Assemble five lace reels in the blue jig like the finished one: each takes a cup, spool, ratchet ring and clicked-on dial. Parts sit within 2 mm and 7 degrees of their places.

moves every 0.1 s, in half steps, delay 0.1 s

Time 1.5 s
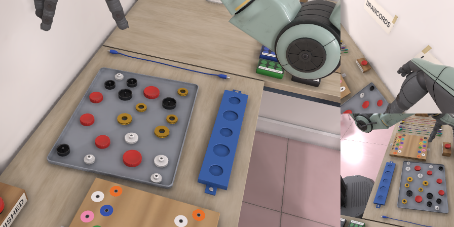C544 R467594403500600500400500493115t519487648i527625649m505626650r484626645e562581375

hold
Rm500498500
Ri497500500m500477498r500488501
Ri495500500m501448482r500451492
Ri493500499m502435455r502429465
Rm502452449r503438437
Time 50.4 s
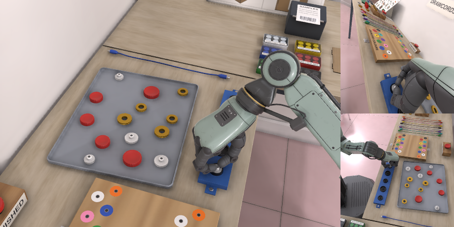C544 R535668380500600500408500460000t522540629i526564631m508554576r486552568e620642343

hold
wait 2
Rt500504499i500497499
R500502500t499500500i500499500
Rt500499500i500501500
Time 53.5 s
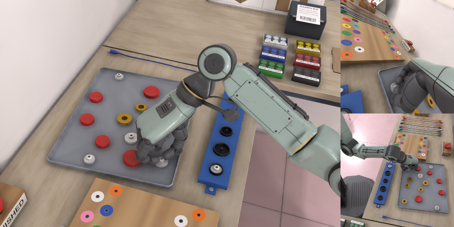C544 R505671386500600500408500460000t522542629i525568631m508552590r487548579e599640358

Rt500500499i500498498
Rt500503497i500497496m500500497r500500498
R500500500m500499496r500500496
R500494500t501506498i501495498
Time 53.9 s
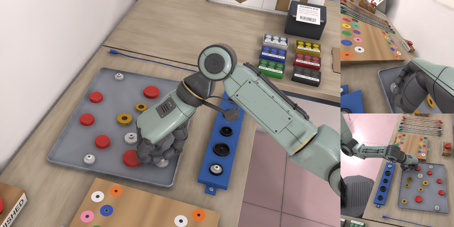C544 R505671386500600500408500460000t522542629i525567631m508552588r487548579e599640358

R502482500t501505499i501495499m500500496r500500496
R504474500t501504499i501496499m500500496r500500497
R514472503t500504498r500501497
R529474508m500501497r500501498
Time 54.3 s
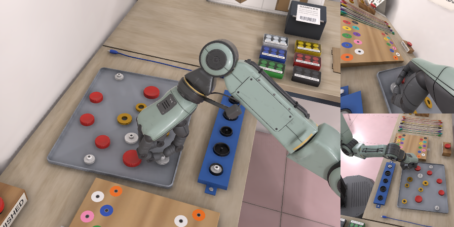C544 R506666386500600500408500460000t523542629i525567632m508552583r487549574e598640359

R551480514
R572486518i500495498r500501499
R584494521t500505498i500495497m500501498r500501498
R588500523t501505498m500501497r500501497
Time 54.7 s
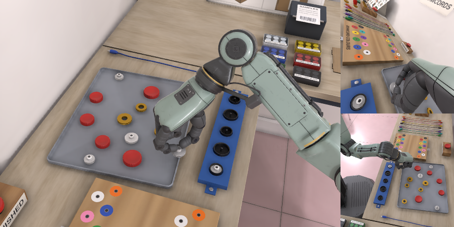C544 R518662390499600500408499460000t522543629i525566632m508553581r486550572e606641356

R584504523t501506498i501494497r500501497
R574506520t501507497i501493496m500500497
R555508513m500500498r500501498
R535510509
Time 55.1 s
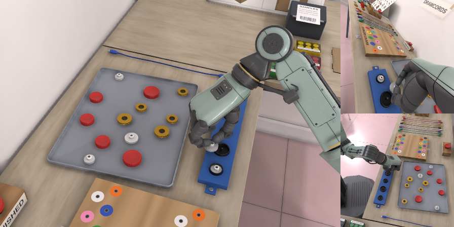C544 R536663394499600500408499460000t522543629i525566631m508554577r486551569e613642351

R516510505t501506497i501494497
R506506501t501504498i501496498
Rm500500502r500499502
R500500500500498498500m500500503r500499503
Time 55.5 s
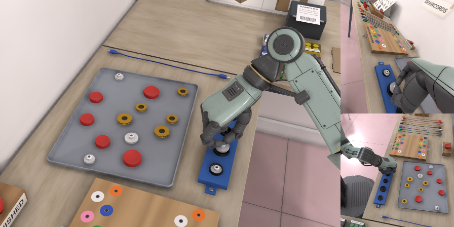C544 R539665395500600500408499460000t522543629i525566632m508554576r486552568e614642350

Rm500499503r500499503
Rt500503498
hold
R498500502
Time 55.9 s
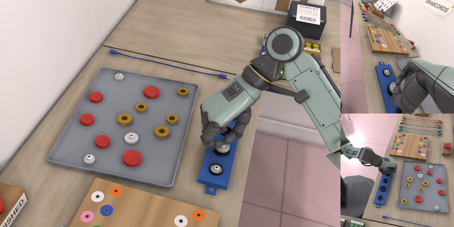C544 R539665395500600500409500459000t522542629i525566632m508553579r486551571e613642350

R498502504
hold
R498504500
R500508500
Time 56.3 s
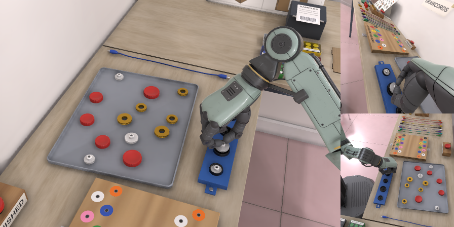C544 R539665395500600500409500459000t522542629i525566632m508553580r486551571e613642351

R500512500
R500512500
R500510500
R500506500
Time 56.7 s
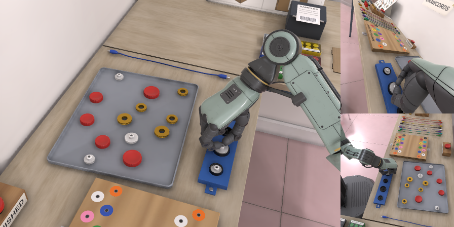C544 R539668395500600500409500459000t522542629i525566632m508553580r486551571e614642350

R500504500
hold
hold
R500502500t500503499i500498499m500500501r500500501
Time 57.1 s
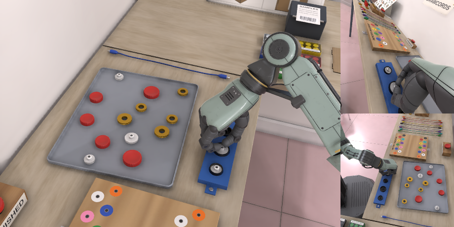C544 R539668395500600500409500459000t522542629i525566631m508553580r486551571e614642350

Rt500501500i500499500
Rt500499500i500501500m500500499r500500499
R500498500m500500499r500500499
R500492500t500498500i500502500
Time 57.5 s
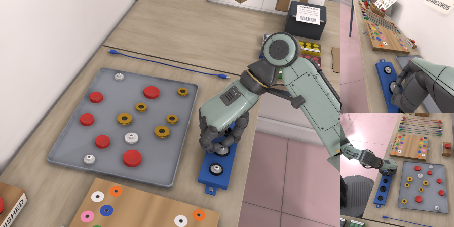C544 R539669395500600500409500459000t522542629i525566631m508553580r486551571e614642350

R496486498500502500500t500496500i499506500m500500504r500499504
R482484498t500495500i499508500m500500507r500499506
R465486495500504500500t500497500m500500507r500499506
R441490493500506500500t500499500i499503499m500500506r500499505
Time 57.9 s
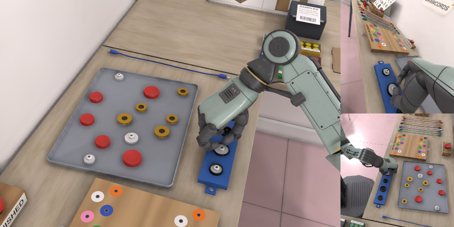C544 R536666395500600500408500460006t522538629i524573631m508552584r487549575e612642352

R419494489500506502500t500501500i500501499
R404496486500506502500m500500503r500499502
R398498485500506500500r500500501
R396500485500506502500r500500501
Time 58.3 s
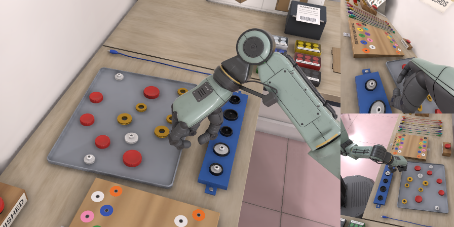C544 R518665393501600500407501465006t522538629i524575630m508552589r487548579e602640358

R395500487500506502500
R395498487500506502500
R394498485500506502500
R394500485500506502500
